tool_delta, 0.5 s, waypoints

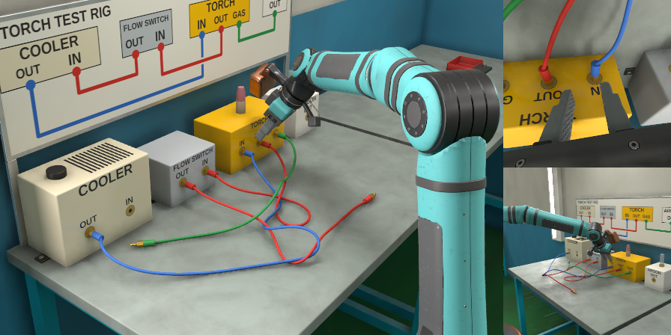R 44 632 1439, -49 83 25, -44 0 -90, 32. Camera 750, 1 45 89, 100 -2 0

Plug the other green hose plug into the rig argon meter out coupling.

R481724524474487467500
